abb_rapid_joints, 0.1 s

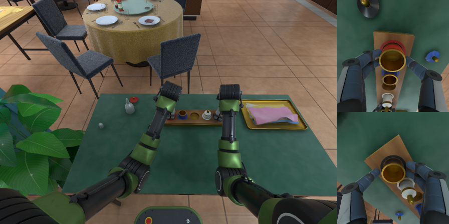R joints 4 20 103 -16 -85 -159, 617 -288 58, 0 0 -100, -88 48 0, 57, tips 0 -37 145, 12 36 146, -12 36 147. L joints -27 27 93 -17 -83 -157, 621 -12 70, 0 0 -100, 100 0 0, 46, tips 0 32 145, 12 -32 147, -12 -31 147. Torso joints 528. Base. Head 0 52. Camera 110 -1 727, 61 0 -79, 0 -100 0
T_ROB_R: MoveAbsJ [3.9,20.0,102.5,-15.8,-85.3,-159.3], vmax, fine, tool0;
T_ROB_R: g_MoveTo 56.7;
T_ROB_R: Set_thumb [0.0,-37.4,145.2];
T_ROB_R: Set_index [11.5,36.3,146.5];
T_ROB_R: Set_middle [-11.5,36.4,146.7];
T_ROB_L: MoveAbsJ [-26.5,27.5,92.8,-16.8,-83.4,-157.4], vmax, fine, tool0;
T_ROB_L: g_MoveTo 45.7;
T_ROB_L: Set_thumb [0.0,31.6,145.0];
T_ROB_L: Set_index [11.5,-31.6,146.6];
T_ROB_L: Set_middle [-11.5,-30.8,146.6];
Set_torso [528.1];
Set_base [0.0,0.0,0.0];
Set_head [-0.1,52.0];

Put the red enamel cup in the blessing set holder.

T_ROB_R: g_MoveTo 56.9;
T_ROB_R: Set_thumb [0.0,-37.7,145.2];
T_ROB_R: Set_index [11.5,36.7,146.5];
T_ROB_R: Set_middle [-11.5,37.2,146.7];
T_ROB_L: MoveAbsJ [-26.5,26.9,92.5,-16.9,-82.6,-157.2], vmax, fine, tool0;
T_ROB_L: g_MoveTo 31.3;
T_ROB_L: Set_thumb [0.0,20.7,142.7];
T_ROB_L: Set_index [11.5,-22.0,144.5];
T_ROB_L: Set_middle [-11.5,-22.0,144.7];
Set_base [0.0,0.1,0.0];
